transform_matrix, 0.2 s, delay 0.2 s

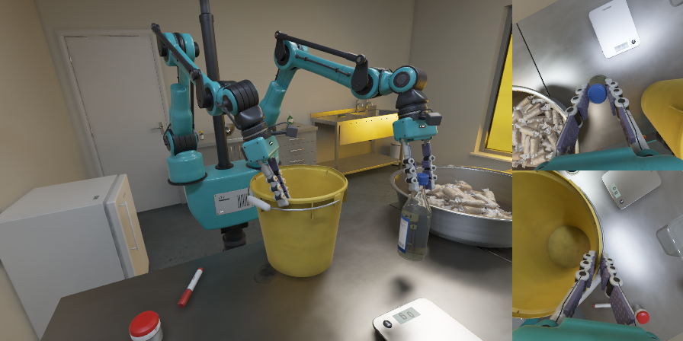R 600 10 268, 19 27 -94, 72 -69 -6, 10. L 703 342 273, 32 -6 -95, -18 -98 0, 30. Camera 1115 -230 531, -90 31 -32, 35 93 -8
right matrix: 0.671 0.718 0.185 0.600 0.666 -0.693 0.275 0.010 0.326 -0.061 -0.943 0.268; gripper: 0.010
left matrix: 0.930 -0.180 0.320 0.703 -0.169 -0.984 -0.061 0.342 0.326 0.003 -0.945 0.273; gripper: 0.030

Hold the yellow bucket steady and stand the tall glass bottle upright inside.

right matrix: 0.673 0.715 0.188 0.599 0.663 -0.696 0.275 0.010 0.328 -0.060 -0.943 0.269; gripper: 0.007
left matrix: 0.927 -0.188 0.326 0.696 -0.177 -0.982 -0.063 0.334 0.332 0.001 -0.943 0.392; gripper: 0.000
